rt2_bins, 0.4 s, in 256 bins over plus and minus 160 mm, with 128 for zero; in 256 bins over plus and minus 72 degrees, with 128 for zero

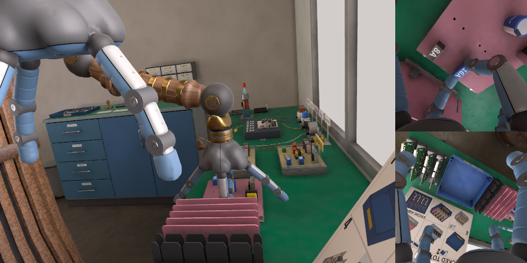R 709 -210 339, 0 0 -100, 0 100 0, 195, tips 0 -110 179, 109 0 179, 0 109 179, -109 0 179. L 661 225 37, 0 0 -100, -30 96 0, 23, tips 0 21 179, 142 0 161, 0 -22 178, -144 0 160. Base. Camera 973 -407 428, -50 83 -25, 87 48 -13

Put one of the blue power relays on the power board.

0 128 128 128 128 128 128 0 128 128 128 128 128 128 128 128 128 128 128 128 121 143 155 128 128 128 245 128 122 124 119 128 134 128 136 122 135 128 133 128 128 128
